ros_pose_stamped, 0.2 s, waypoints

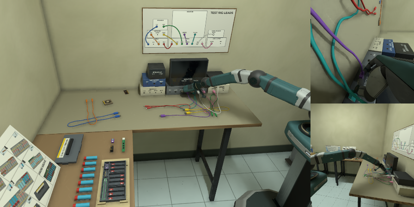R 510 -710 845, -16 -72 -67, 98 -18 -4, 7, tips 18 32 106, 18 63 109, 6 45 62. Base. Camera 948 757 1633, -11 -85 -51, -99 12 2
pose: {position: {x: 0.5097, y: -0.7104, z: 0.8448}, orientation: {x: 0.697, y: 0.591, z: -0.324, w: 0.245}}
gripper: {position: 0.0070}
thumb: {thumb_x: 0.0182, thumb_y: 0.0323, thumb_z: 0.1055}
index: {index_x: 0.0175, index_y: 0.0632, index_z: 0.1091}
middle: {middle_x: 0.0063, middle_y: 0.0454, middle_z: 0.0622}
base: {forward: 0.0000, left: 0.0000, turn_left: 0.000}

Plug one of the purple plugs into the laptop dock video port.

pose: {position: {x: 0.5086, y: -0.7108, z: 0.8448}, orientation: {x: 0.679, y: 0.609, z: -0.337, w: 0.234}}
gripper: {position: 0.0000}
thumb: {thumb_x: 0.0182, thumb_y: 0.0328, thumb_z: 0.1051}
index: {index_x: 0.0180, index_y: 0.0611, index_z: 0.1081}
middle: {middle_x: 0.0062, middle_y: 0.0454, middle_z: 0.0621}
